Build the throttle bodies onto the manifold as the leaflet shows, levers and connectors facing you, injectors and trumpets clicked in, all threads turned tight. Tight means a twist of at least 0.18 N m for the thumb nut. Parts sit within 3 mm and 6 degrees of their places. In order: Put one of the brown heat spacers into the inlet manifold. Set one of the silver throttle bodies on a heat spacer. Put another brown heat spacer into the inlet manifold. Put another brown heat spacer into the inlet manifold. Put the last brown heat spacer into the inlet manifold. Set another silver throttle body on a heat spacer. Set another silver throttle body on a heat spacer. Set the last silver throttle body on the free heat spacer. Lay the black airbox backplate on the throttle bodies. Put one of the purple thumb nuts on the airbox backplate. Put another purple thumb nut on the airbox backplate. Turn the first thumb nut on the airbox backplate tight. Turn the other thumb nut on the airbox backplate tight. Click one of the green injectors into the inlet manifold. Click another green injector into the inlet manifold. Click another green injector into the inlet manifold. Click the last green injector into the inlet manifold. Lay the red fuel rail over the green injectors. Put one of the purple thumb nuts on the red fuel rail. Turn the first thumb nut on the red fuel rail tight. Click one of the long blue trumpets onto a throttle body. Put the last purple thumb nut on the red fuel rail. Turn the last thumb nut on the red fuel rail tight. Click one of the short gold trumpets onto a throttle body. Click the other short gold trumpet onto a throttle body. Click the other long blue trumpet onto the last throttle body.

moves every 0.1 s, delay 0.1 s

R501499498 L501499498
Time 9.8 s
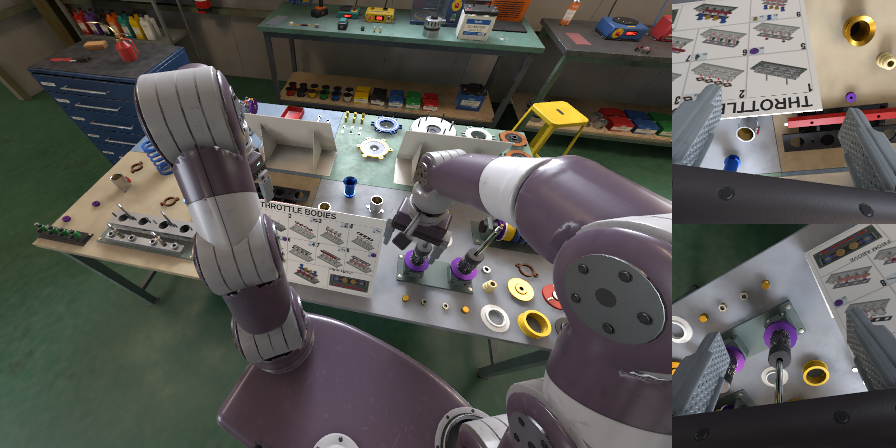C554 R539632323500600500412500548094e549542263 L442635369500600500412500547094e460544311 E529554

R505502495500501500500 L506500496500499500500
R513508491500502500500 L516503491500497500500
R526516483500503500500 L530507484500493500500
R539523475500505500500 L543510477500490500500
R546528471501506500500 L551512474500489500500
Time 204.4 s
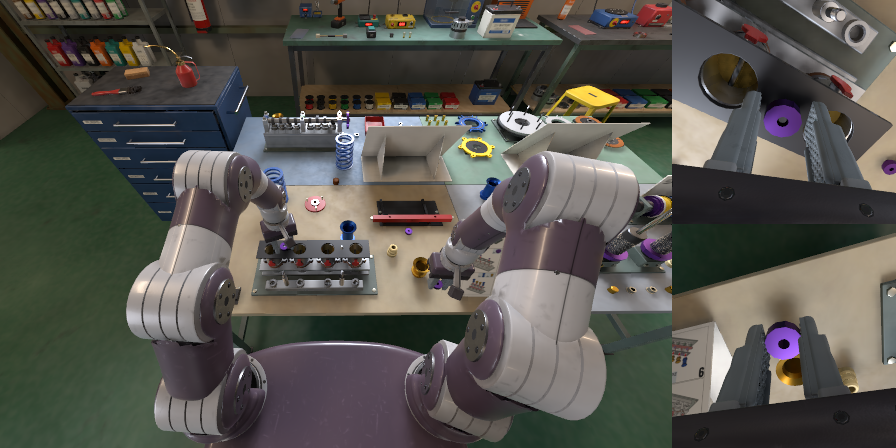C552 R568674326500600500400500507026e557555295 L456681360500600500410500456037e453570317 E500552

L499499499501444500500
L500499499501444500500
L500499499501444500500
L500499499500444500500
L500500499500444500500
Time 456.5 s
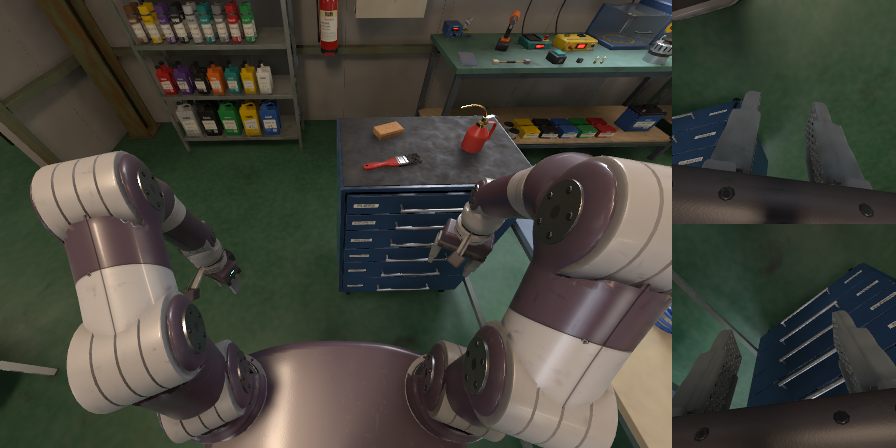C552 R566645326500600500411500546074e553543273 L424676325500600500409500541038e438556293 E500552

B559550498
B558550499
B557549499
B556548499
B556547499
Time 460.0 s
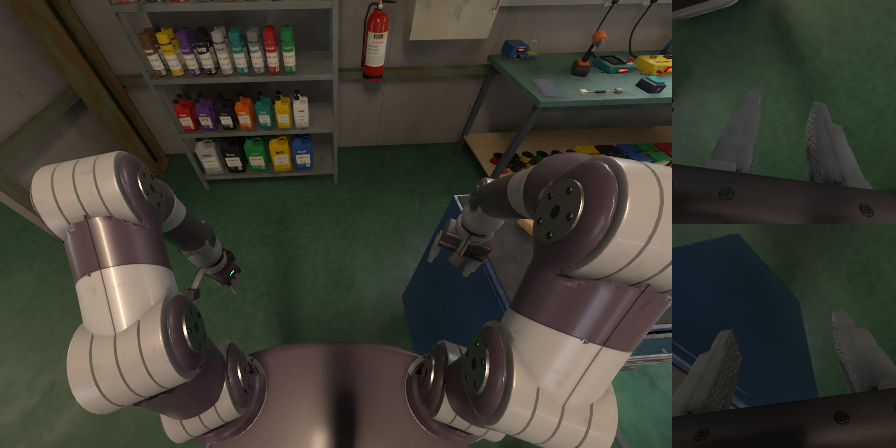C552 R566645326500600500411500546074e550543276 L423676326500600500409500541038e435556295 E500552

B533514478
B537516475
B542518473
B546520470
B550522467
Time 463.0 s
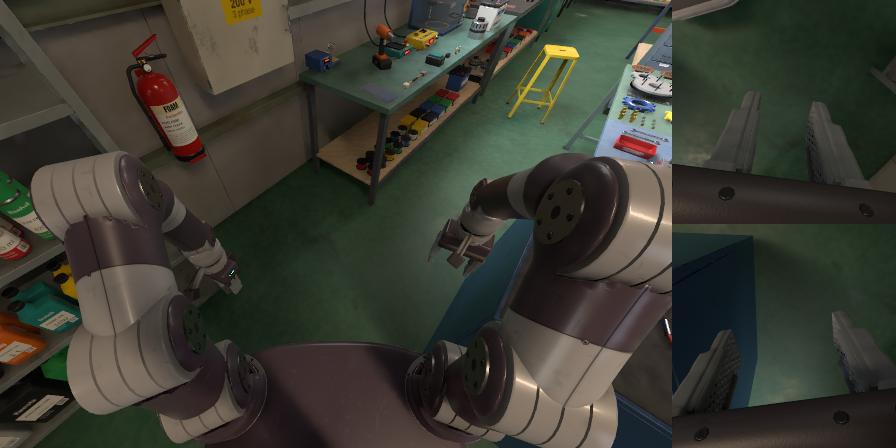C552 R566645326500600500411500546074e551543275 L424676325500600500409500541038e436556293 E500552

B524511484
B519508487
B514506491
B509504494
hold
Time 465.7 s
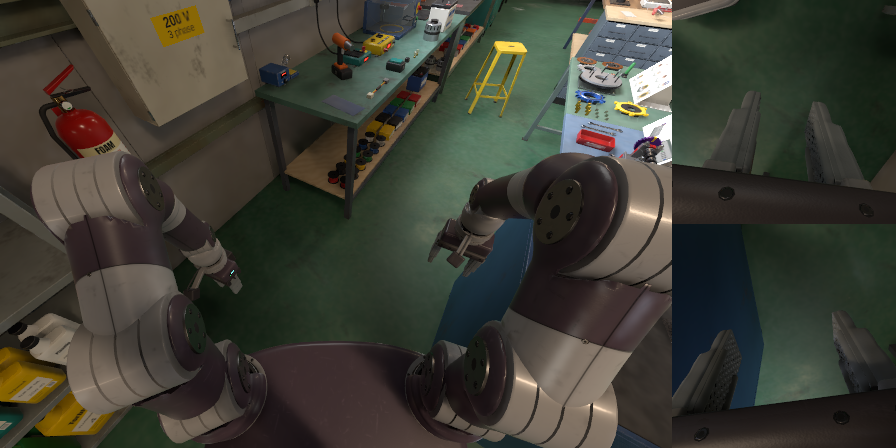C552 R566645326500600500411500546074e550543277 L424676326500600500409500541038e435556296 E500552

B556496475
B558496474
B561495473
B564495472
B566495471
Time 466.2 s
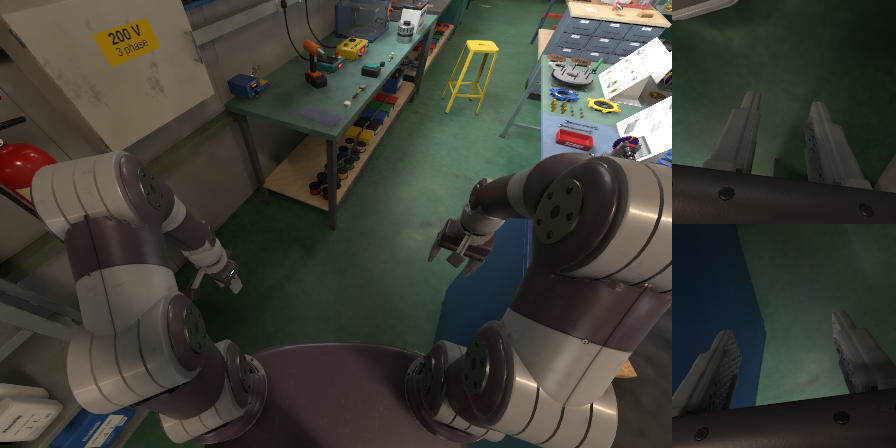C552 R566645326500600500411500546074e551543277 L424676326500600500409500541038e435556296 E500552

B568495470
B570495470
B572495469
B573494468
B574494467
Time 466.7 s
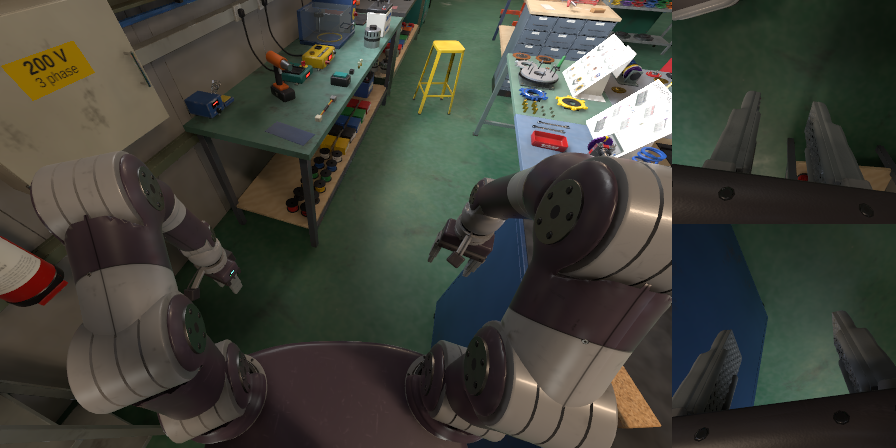C552 R566645326500600500411500546074e550543277 L424676326500600500409500541038e435556296 E500552

B576494467
B577494466
B577494466
B577494466
B578494466
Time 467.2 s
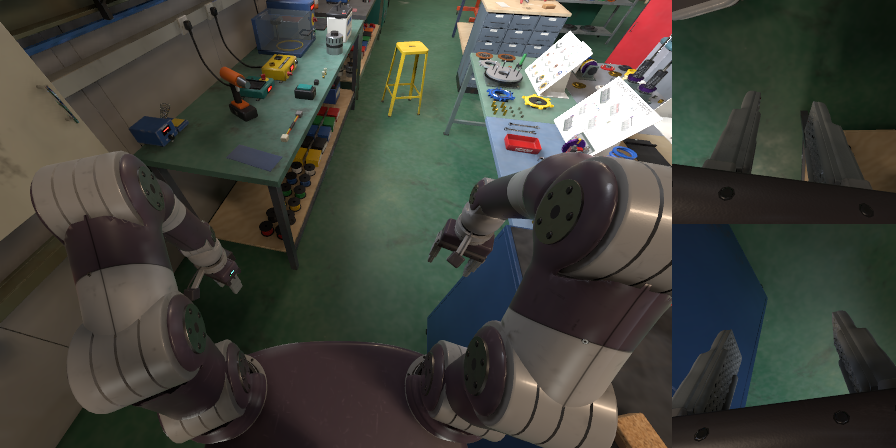C552 R566645326500600500411500546074e550543276 L424676325500600500409500541038e435556296 E500552

B577494466
B577494466
B576494467
B575494467
B574494467
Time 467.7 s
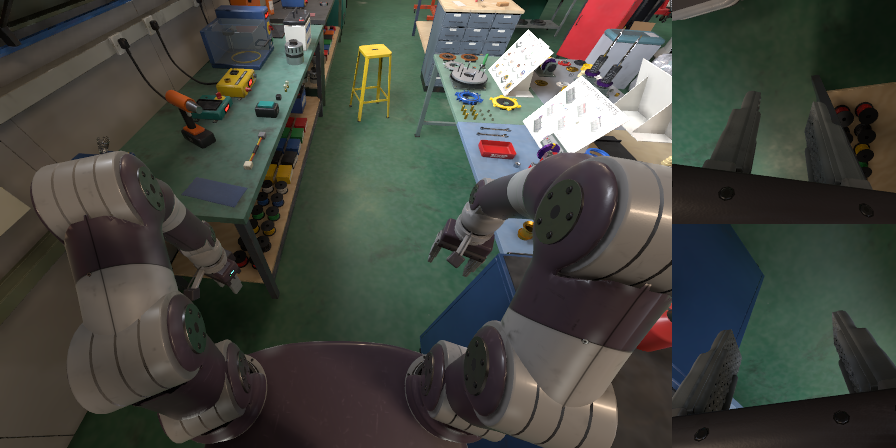C552 R566645326500600500411500546074e550543276 L424676325500600500409500541038e435556296 E500552

B573494468
B572495469
B569495470
B568495470
B565495471
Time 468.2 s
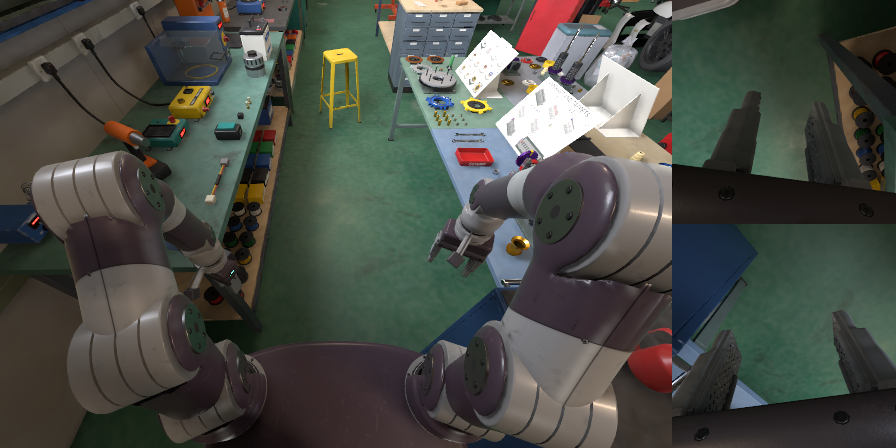C552 R566645326500600500411500546074e550543276 L424676325500600500409500541038e435556295 E500552

B562495473
B560495474
B558496475
B555497476
B551497477
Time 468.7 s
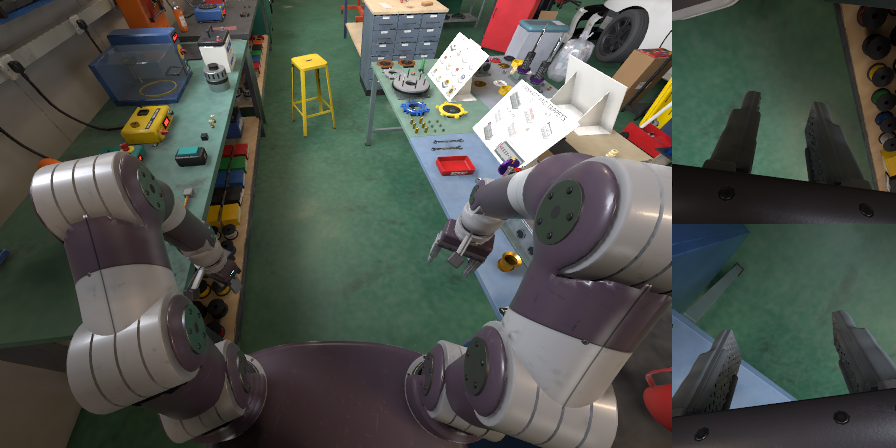C552 R566645326500600500411500546074e550543276 L424676325500600500409500541038e435556296 E500552

B547497479
B544497481
B541497482
B538497483
B534498485
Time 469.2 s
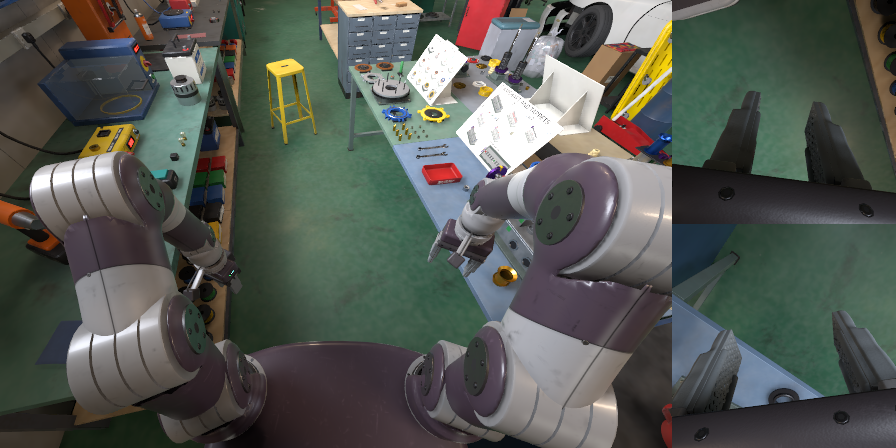C552 R566645326500600500411500546074e550543276 L424676325500600500409500541038e435556295 E500552

B529498488
B525499489
B521499491
B517499492
B512499494
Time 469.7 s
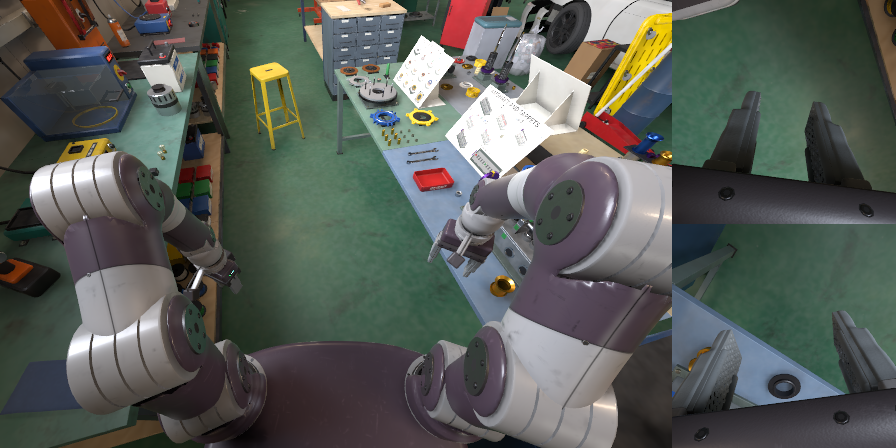C552 R566645326500600500411500546074e550543276 L424676325500600500409500541038e435556295 E500552

B508500496
hold
hold
hold
hold
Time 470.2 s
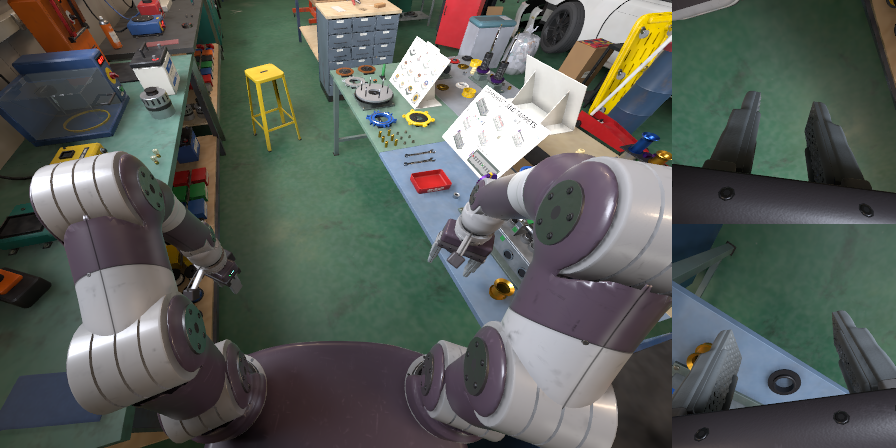C552 R566645326500600500411500546074e550543276 L424676325500600500409500541038e435556295 E500552

hold
R509506501500502500510
R520513502500505500500
R534523504500509500500
R546530506500512500500
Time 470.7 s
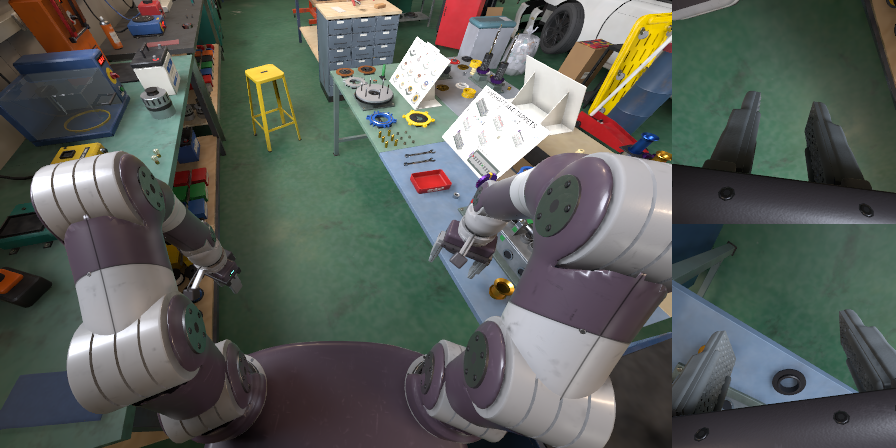C552 R570648327500600500413500549084e553544280 L424676325500600500409500541038e435556296 E500552

R552534507500513499500
R553535507500514499500
R553535506501514499500
R553535506501514498500
R553535507500514498500
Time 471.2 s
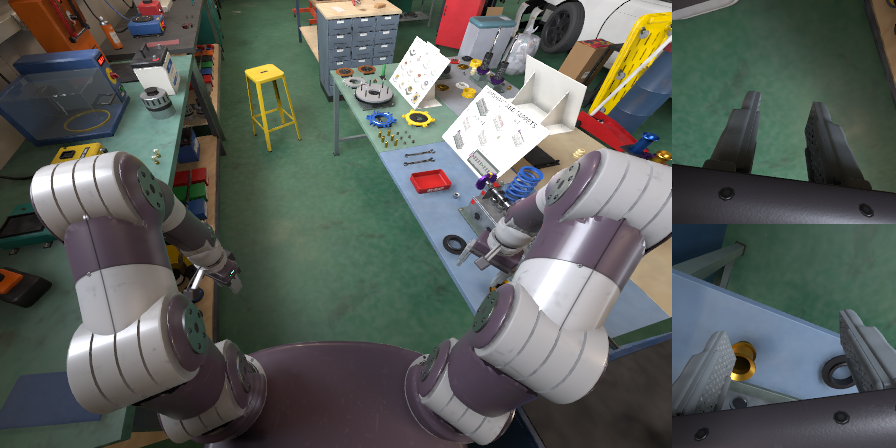C552 R596665331498600499427499568084e570556294 L423676325500600500409500541038e435556296 E500552

R552535507500513499500
R551534506501513499500
R547532506501512498500
R536524504501509498500
R523514502501506498500
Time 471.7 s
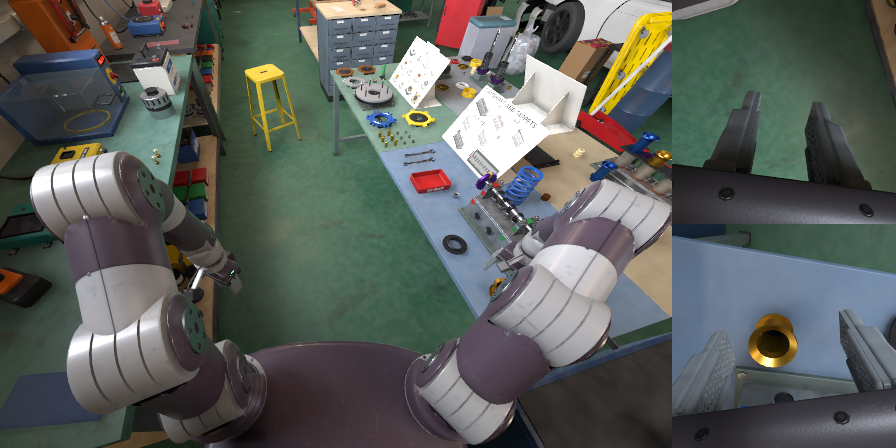C552 R624685335498600499446500584084e592578303 L423676325500600500409500541038e434556295 E500552

R511506501
hold
R500499499500501499500
hold
hold
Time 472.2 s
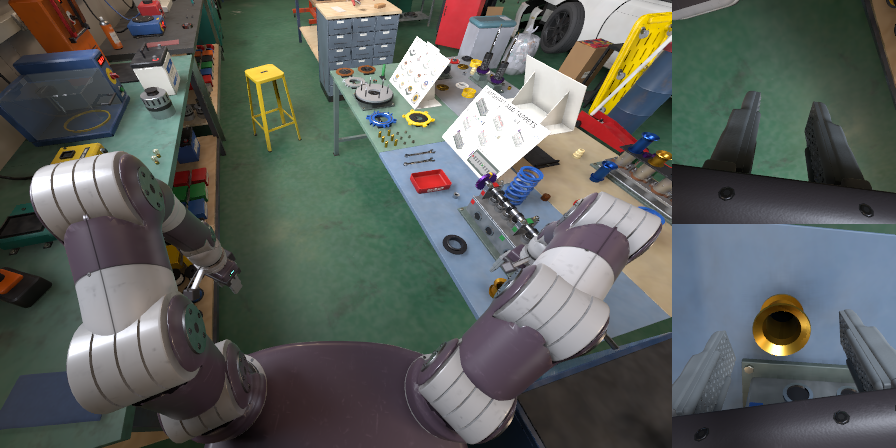C552 R628688336500600500450500586084e594580304 L423676325500600500409500541038e435556296 E500552

hold
hold
R499498500
hold
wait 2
R503504500
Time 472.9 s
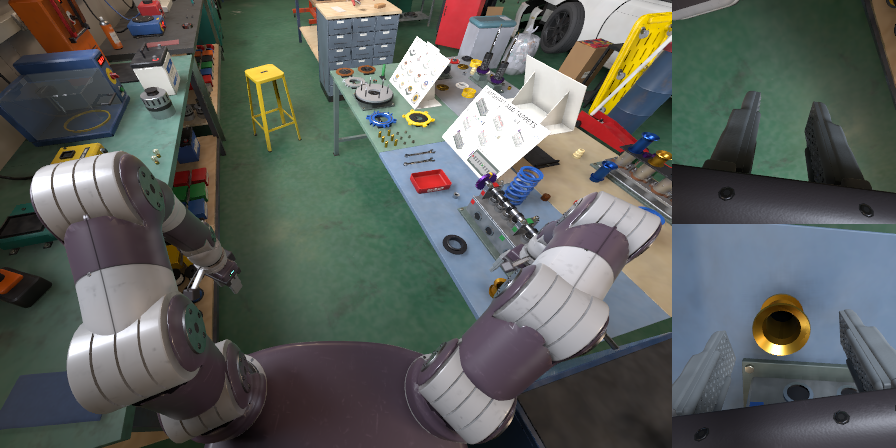C552 R628688336500600500450500587084e593580304 L423676325500600500409500541038e435556296 E500552

R507511501
R513519502
R515525503
R510525501501499500500
R504522500
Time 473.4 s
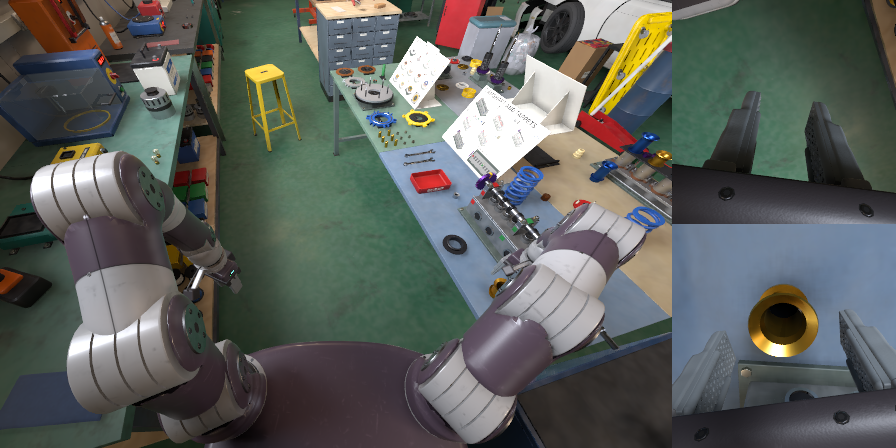C552 R634697337499600500450500586084e597588306 L423676325500600500409500541038e434556296 E500552

R500519499
R499518499500500499500
R499511499
hold
R499499499
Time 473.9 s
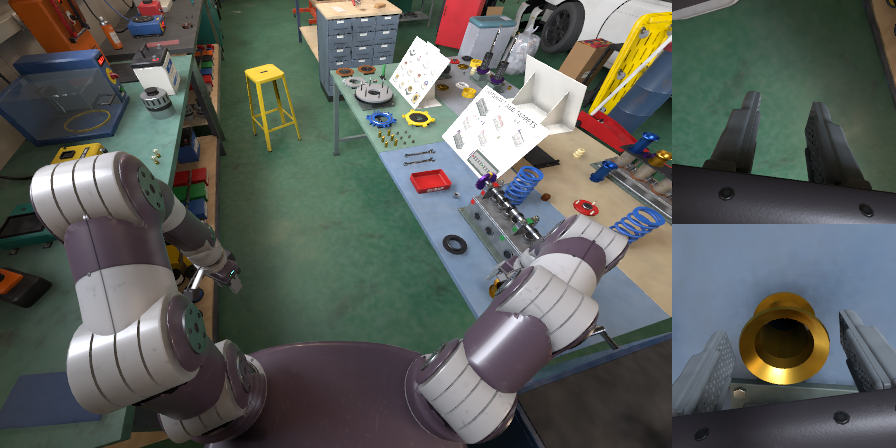C552 R634706337500600500449500586084e600597307 L423676325500600500409500541038e434556295 E500552

hold
R499499499500500500460
R499499499500500500460
R499499499500500500460
R499499499500500500490
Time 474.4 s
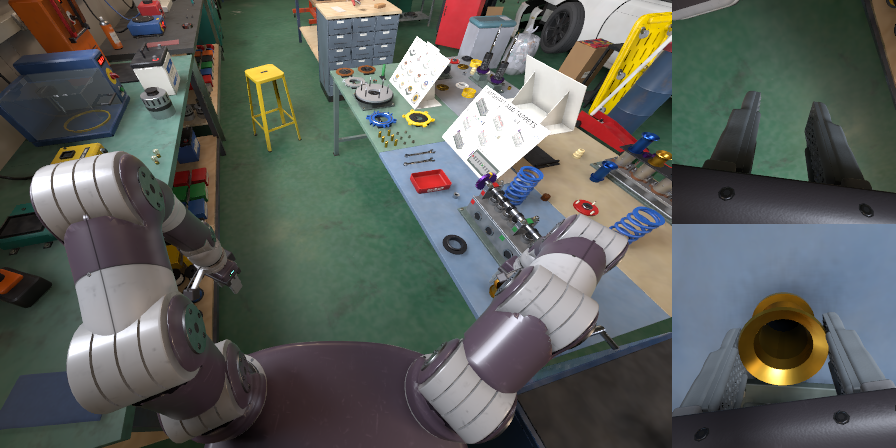C552 R634706337500600500449500586060e600597307 L423676325500600500409500541038e435556296 E500552

R499499499500500500490
R499499499500500500490
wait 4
L499500499
R499500499e501500501 Le499499503
Re502499502 Le497497507
Re502498502 Le496496510
Re502498502 Le496495511
Re502498502 L500500499e495495511
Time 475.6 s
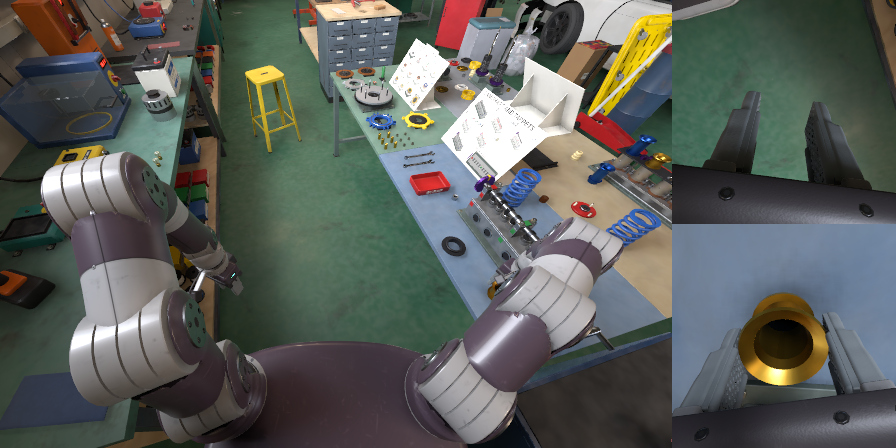C552 R634710337500600500449500586060e601600308 L423680325500600500409500541038e434559298 E500552

Re502498502 Le496495510
Re502498502 Le496496508
Re501498501 Le497496507
R499499499e501498501 Le497496506
Re501498501 L500498499e498497505
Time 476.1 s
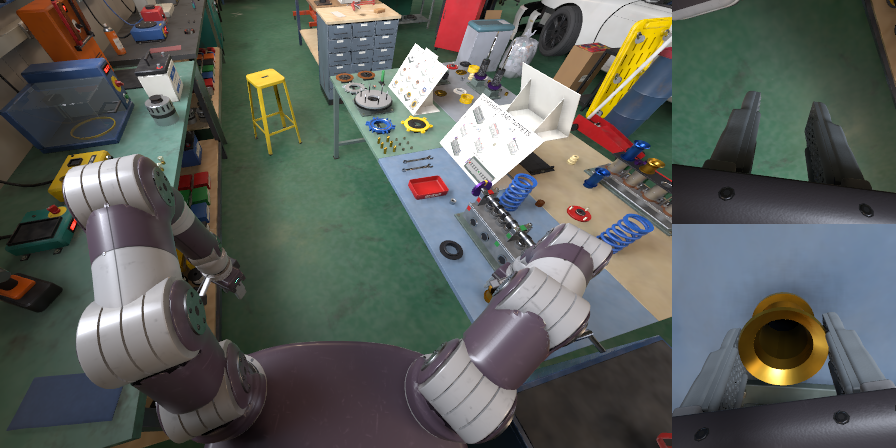C552 R634716337500600500449500586060e602605309 L423686325500600500409500541038e432563303 E500552

Re500499500 Le498497503
Re500500500 Le498498502
Re500500500 Le498499502
Re500500500 Le499499502
hold
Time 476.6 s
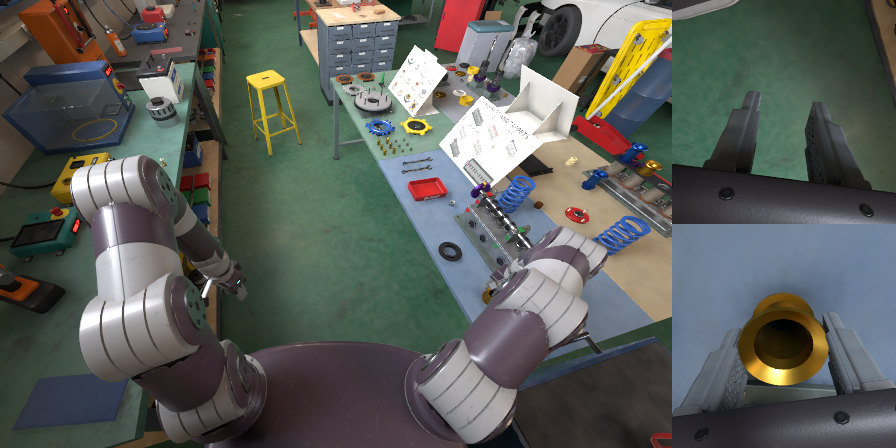C552 R634719337500600500449500586060e602607309 L423689325500600500409500541038e431565305 E500552

L499500499
R500496499 L499497499
R500487499 L499489499
R499473499 L499477499
R497456499501500499500 L499462498
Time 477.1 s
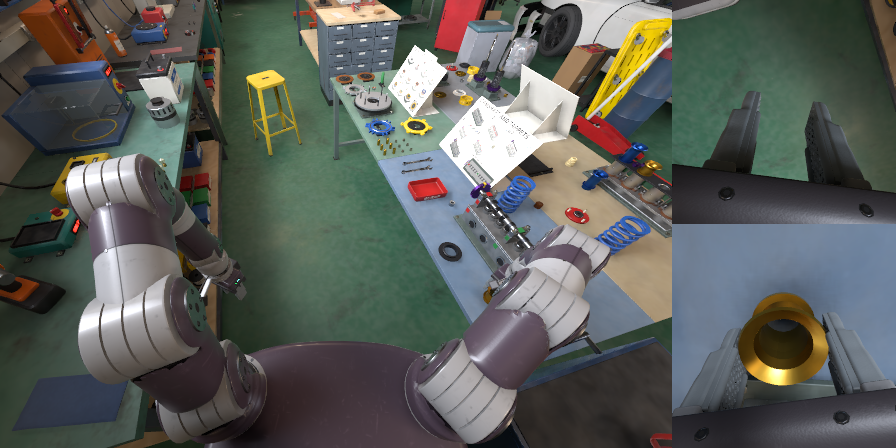C552 R634716337500600500449500586060e601606308 L423686325500600500409500541038e431564304 E500552

R493446498501499500500 L499451498
R483445496500496500500 L499450498
R472449495499494500500 L499456499
R461453494499491501500 L498468500
R454456493499490501500 L498481500
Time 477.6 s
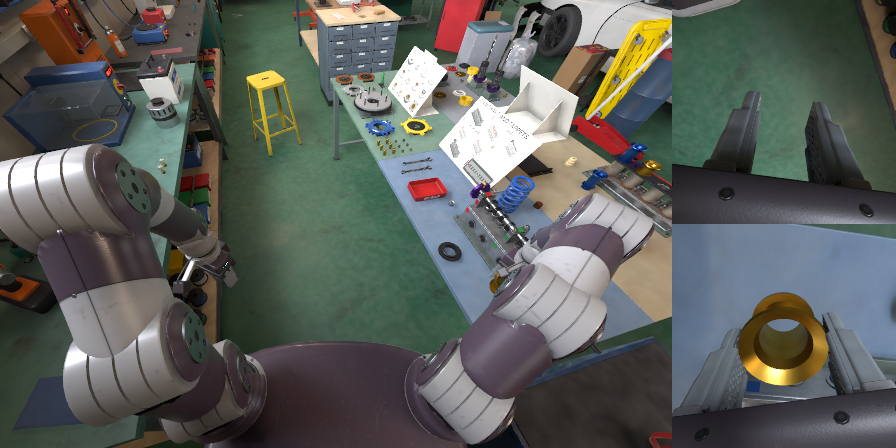C552 R623688336501600501442500582060e591577304 L423662325500600501409499541038e438548287 E500552

R452458493499489501500 L498491500
R452459493499489501500 L499497499
R451458492499489501500
R451458492500489501500
R453459492500489502500
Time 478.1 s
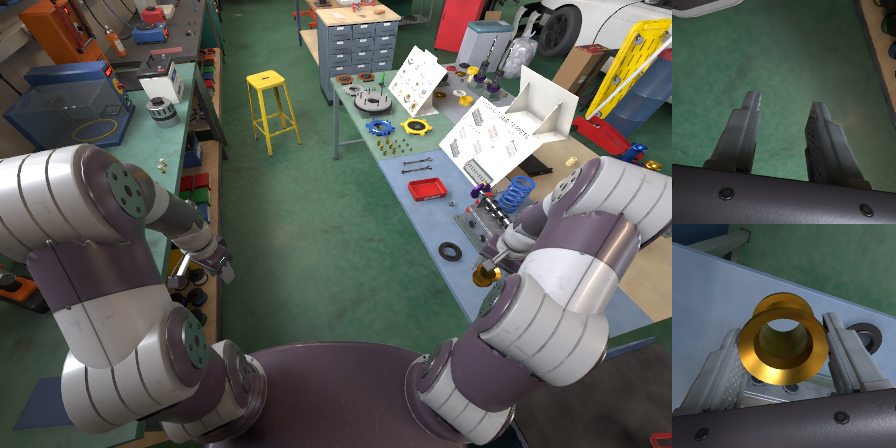C552 R601669332502600501429501570060e575560298 L423659325500600500409500541038e439547285 E500552

R453459492499489502500
R452459492499489501500
R452459493499489501500
R455461493499490501500
R460466493499491502500
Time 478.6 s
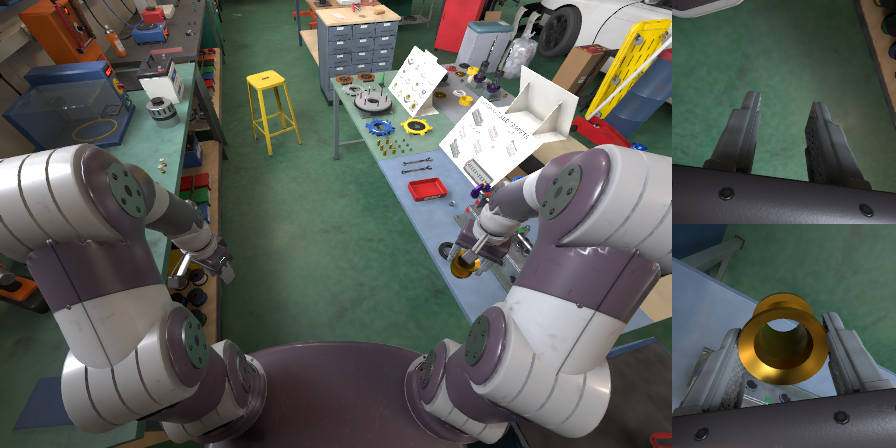C552 R574646328502600501416501554060e553544280 L424660325500600500409500541038e439547286 E500552

R471475495500493502500
R483485497500495501500e492493489
R493493499e498495498 Le499498501
hold
hold
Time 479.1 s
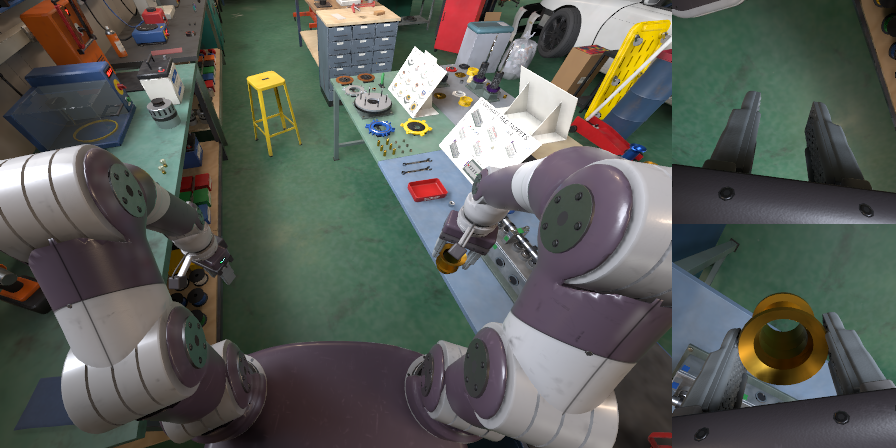C552 R566639327501600500412500547060e549541274 L424661325500600500409500541038e439548286 E500552

hold
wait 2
B499500500
R500499499 B495499500
B491497500
B486495500
